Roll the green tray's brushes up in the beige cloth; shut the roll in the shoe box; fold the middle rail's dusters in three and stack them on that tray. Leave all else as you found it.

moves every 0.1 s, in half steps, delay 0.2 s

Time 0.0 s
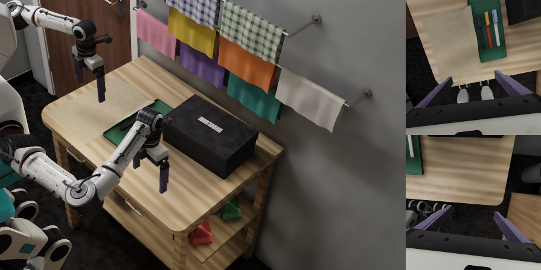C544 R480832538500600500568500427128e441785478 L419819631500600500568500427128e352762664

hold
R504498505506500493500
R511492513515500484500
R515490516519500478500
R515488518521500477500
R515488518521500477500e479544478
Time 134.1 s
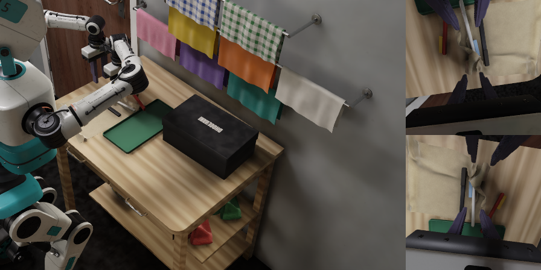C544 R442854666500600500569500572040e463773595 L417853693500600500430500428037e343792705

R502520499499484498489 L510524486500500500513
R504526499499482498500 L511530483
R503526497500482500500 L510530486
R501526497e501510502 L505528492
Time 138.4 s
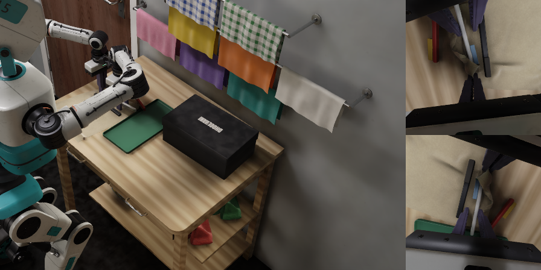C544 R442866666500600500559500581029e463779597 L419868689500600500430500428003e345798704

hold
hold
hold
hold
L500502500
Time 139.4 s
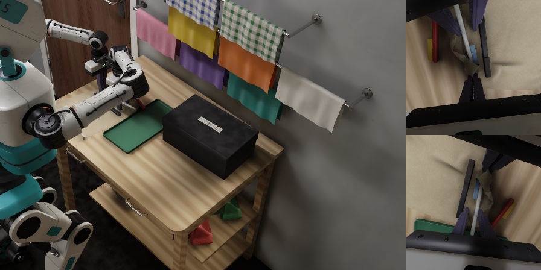C544 R442866666500600500559500581029e463779597 L419868689500600500430500428003e345798704

hold
hold
hold
L500502500
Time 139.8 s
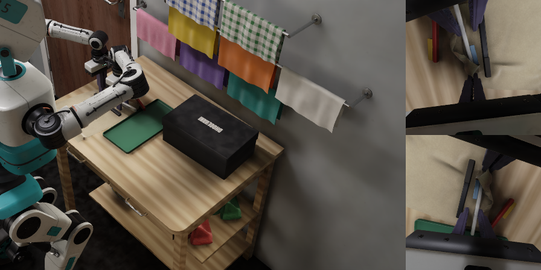C544 R442866666500600500559500581029e463779597 L419868689500600500430500428003e345798704

hold
hold
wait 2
L500504500
hold
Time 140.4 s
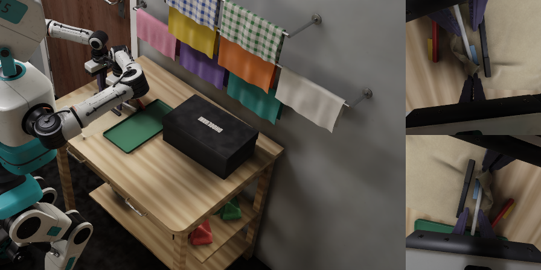C544 R442866666500600500559500581029e463779597 L419868689500600500430500428003e345798704

hold
hold
hold
L500502500
hold
hold
hold
L500504500
hold
hold
hold
hold
L500502500
hold
hold
hold
hold
R501502502500500500471
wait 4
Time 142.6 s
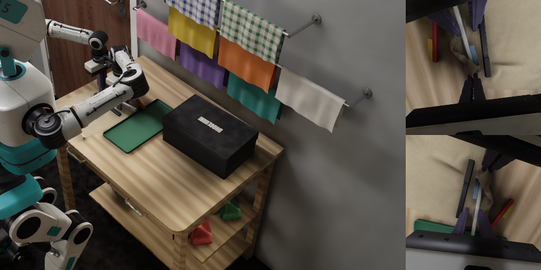C544 R442867666500600500559500581025e463779597 L419868689500600500430500428003e345798704

hold
hold
hold
hold
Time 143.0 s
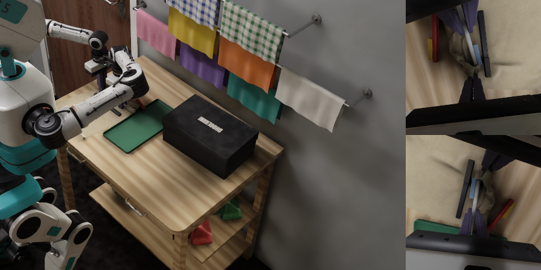C544 R442867666500600500559500581010e463779597 L419868689500600500430500428003e345798704

L500500500
hold
L500498500
L501498502498500501500
L501498502
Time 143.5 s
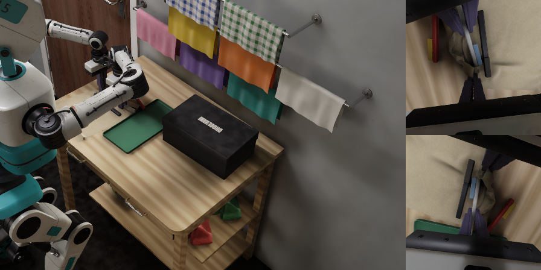C544 R442867666500600500559500581010e463779597 L419868689500600500430500428003e345798704

hold
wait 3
R503500497
R507500495
R509500495
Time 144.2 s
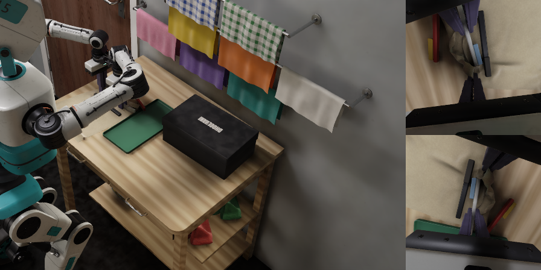C544 R442867666500600500559500581010e463779597 L419868689500600499430499428003e346798704

R509500495
R510500492
R510498492
R510498492
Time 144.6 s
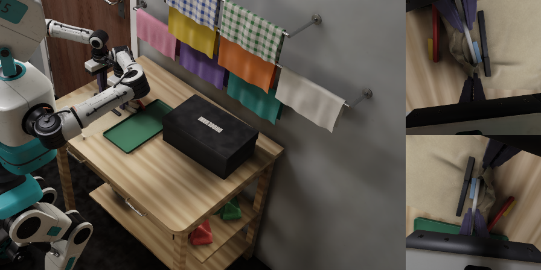C544 R444866665500600500559500581010e464779595 L419868689500600499430499428003e346798704

R508498493
R509498495
R509498495
R511498494
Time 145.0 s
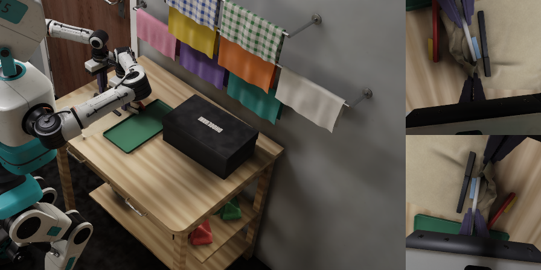C544 R446866663500600500559500581010e466779593 L419868689500600499430499428003e346798704

R510498492
R510498492
R509498495
R507500495
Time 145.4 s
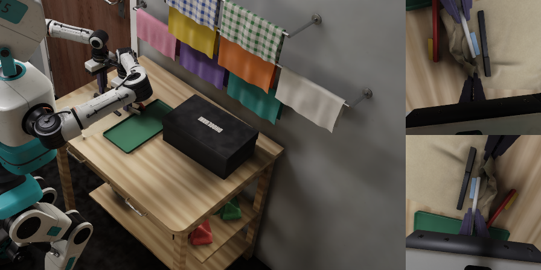C544 R448866662500600500559500581010e467779591 L419868689500600499430499428003e346798704

hold
hold
hold
R500490500
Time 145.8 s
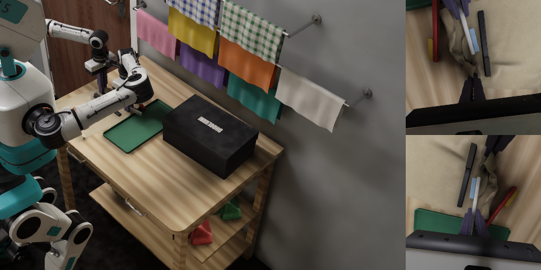C544 R450866661500600500559500581010e467779591 L419868689500600499431499428003e346798704

R497480499501500502500
R497476499
R497478497
R488480492500502500500e500484494
R480482486500504500500e499478492
